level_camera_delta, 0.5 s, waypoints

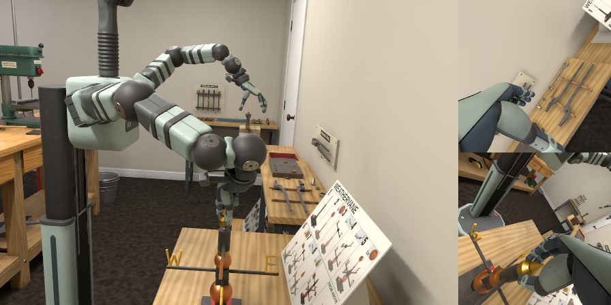R 9 329 758, 0 100 0, -24 0 97, 22, tips 12 20 104, 20 54 105, 5 55 105, -8 36 47. L 107 168 1535, -1 100 0, -98 -1 21, 81, tips 13 10 103, 18 -89 104, 3 -89 105, -11 -90 102. Base. Camera 582, 1 23 97, 100 -5 0

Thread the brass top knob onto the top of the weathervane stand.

R500505500500500500485t502520494i498488496m500490496r500499500 L500500500500500500500 B500500500
